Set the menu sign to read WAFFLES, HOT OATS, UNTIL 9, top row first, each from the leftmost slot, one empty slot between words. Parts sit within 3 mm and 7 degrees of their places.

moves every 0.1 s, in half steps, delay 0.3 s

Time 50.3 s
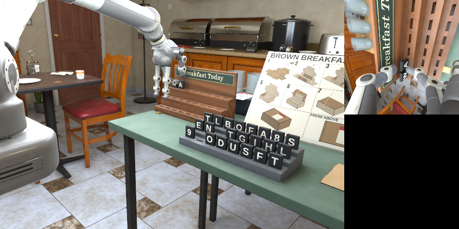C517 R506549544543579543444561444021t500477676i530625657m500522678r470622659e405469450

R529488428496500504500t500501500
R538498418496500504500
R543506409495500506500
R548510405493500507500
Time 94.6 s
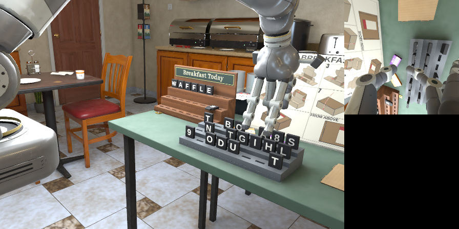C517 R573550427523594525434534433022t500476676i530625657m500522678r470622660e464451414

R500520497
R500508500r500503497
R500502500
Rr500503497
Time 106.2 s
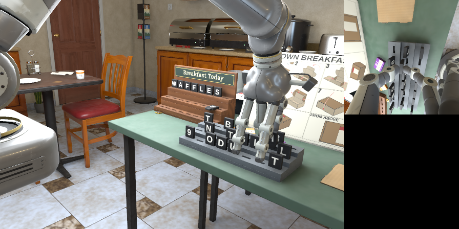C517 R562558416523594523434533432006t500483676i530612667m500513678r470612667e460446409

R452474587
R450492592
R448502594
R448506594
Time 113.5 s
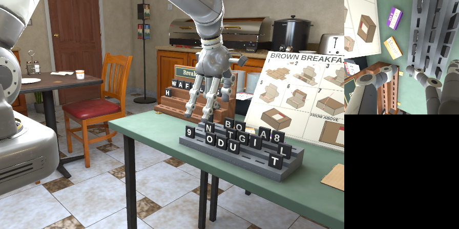C517 R539553460523594524434533433022t500476676i530622660m500522679r470624657e437444423

R520516467500500500500
R509512484
R503508494
R499504501
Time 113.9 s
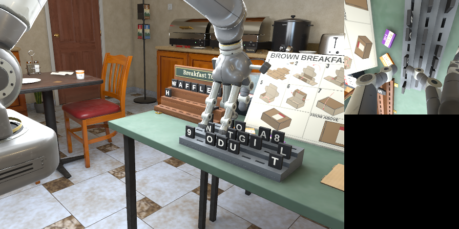C517 R548556445523595523434532432022t500476676i530622660m500522679r470624657e445444419

hold
hold
hold
R500514500t500505500i500503497m500494499
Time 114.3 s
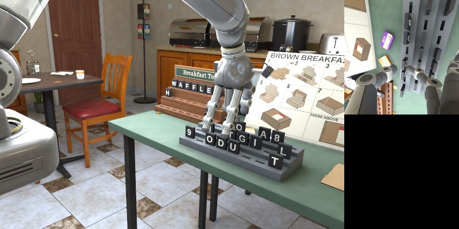C517 R549558444523595523434533432022t500476676i530622660m500522679r470624657e447445418

R500528500
R500528500m500494500
R501516499t500505500m500495500
R500506500t500505500m500495500
Rm500495500
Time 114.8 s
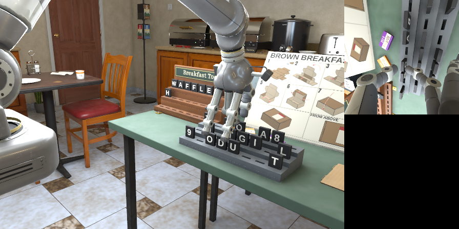C517 R549561444523595523434533432016t500479676i530621660m500518678r470624657e448446419

Rt500500501m500498500
Rt500502499i500502498m500496498r500499501
Ri500499500r500496503
Rt500505498i500498501m500494498r500495505
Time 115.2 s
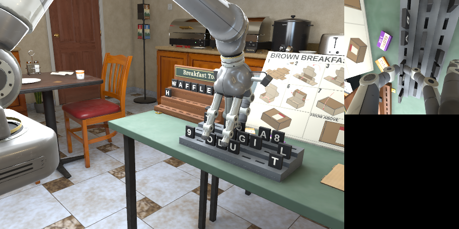C517 R549563444523595523434533433007t500483676i530621660m500514678r470624657e449447420

Ri500499501r500495504
R500492500i500501499r500493505
R500482500i500502498r500494505
R500464500r500494504
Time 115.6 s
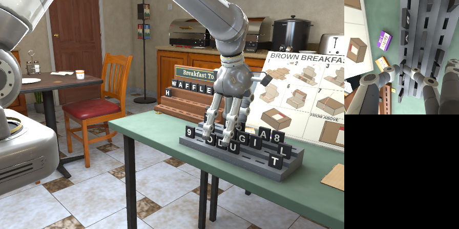C517 R549563444523595523434533433007t500483676i530618663m500513678r470622660e449447420

R500448500i500498502r500495503
R496434507i500495503r500498501
R488426522t500503499r500498501
R478434545i500498501
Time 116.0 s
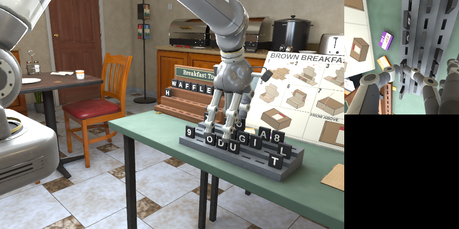C517 R549559444523594523434533433006t500484676i530616664m500513678r470614665e448445419

R466452566i500498501
R455476584
R449494590
R450506592501500499500
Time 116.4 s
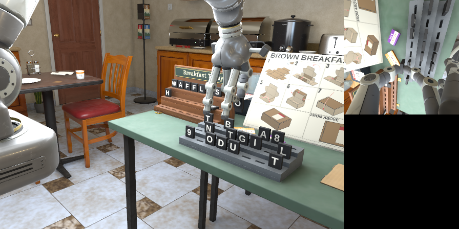C517 R546544449523594524434533433006t500484676i530612667m500513679r470611667e441441416

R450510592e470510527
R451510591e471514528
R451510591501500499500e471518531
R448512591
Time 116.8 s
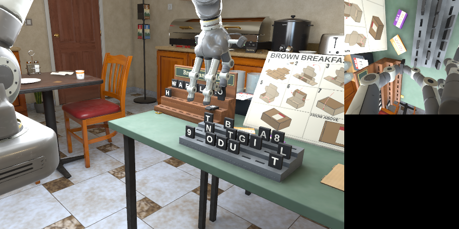C517 R536541469523594524434533433006t500484676i530610668m500513679r470610668e432442422

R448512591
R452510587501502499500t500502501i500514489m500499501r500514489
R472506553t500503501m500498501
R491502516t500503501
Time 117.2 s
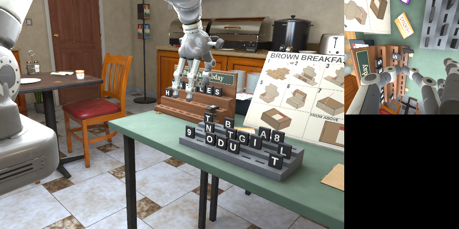C517 R524543489524594524434534433000t500486675i530610668m500509677r470610668e426446429

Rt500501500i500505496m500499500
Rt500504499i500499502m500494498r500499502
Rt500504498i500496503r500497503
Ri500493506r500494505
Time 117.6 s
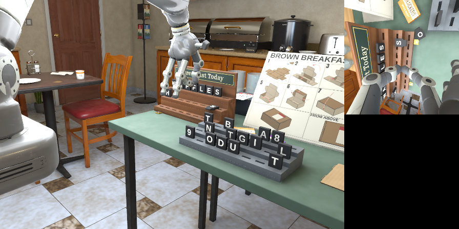C517 R518545502525594524433535434000t500488676i530623658m500508678r470623658e421450434

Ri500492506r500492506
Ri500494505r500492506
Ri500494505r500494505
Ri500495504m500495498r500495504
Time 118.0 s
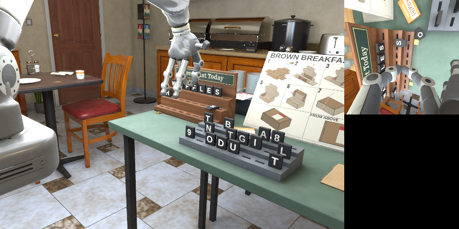C517 R518545501525594524434535434000t500488676i530620661m500508678r470621660e422450434

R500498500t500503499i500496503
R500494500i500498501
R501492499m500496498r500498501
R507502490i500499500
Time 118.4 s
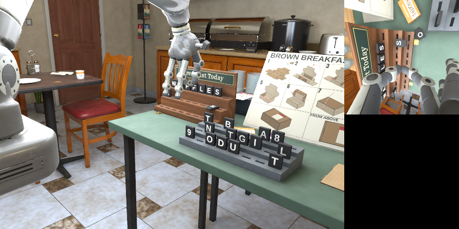C517 R518545501525594524434535434000t500488676i530613666m500508678r470613666e422450434

R511516480500502500500t500502498
R516530471497508503500
R519536468496514504500
R519536471493524507500
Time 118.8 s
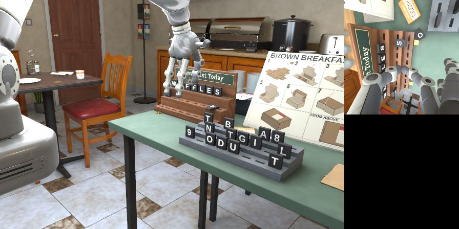C517 R518544501525594524434535434000t500488676i530611668m500508678r470610668e422449433

R515530475490530510500
R512528478492532512500
R513526480493532513500
R513524480493532513500m500497499
